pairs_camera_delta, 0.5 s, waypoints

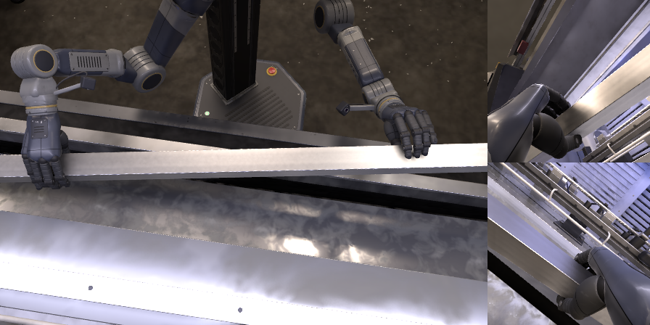R -384 23 943, 6 68 73, 4 73 -68, 32, tips 16 25 123, 21 72 125, 4 71 126, -12 71 122, -27 90 109. L 336 -13 895, 11 93 -36, 5 36 93, 30, tips 15 -21 124, 21 -65 124, 4 -66 124, -12 -66 122, -27 -88 110. Camera 1988, 1 -35 -94

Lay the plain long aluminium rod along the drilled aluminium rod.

R: position x=-1 y=-4 z=-11 rotation rx=-0.2 ry=-0.1 rz=+0.5 grip=-18 thumb thumb_x=+2 thumb_y=+33 thumb_z=-12 index index_x=+0 index_y=-20 index_z=-5 middle middle_x=+0 middle_y=-14 middle_z=-5 ring ring_x=+0 ring_y=-7 ring_z=-2 little little_x=+0 little_y=-5 little_z=+1 | L: position x=+0 y=-1 z=-4 rotation rx=-0.5 ry=-0.4 rz=+0.1 grip=-15 thumb thumb_x=+5 thumb_y=-44 thumb_z=-19 index index_x=-1 index_y=+15 index_z=-6 middle middle_x=+0 middle_y=+4 middle_z=-1 ring ring_x=+0 ring_y=+4 ring_z=-1 little little_x=+0 little_y=-1 little_z=+0
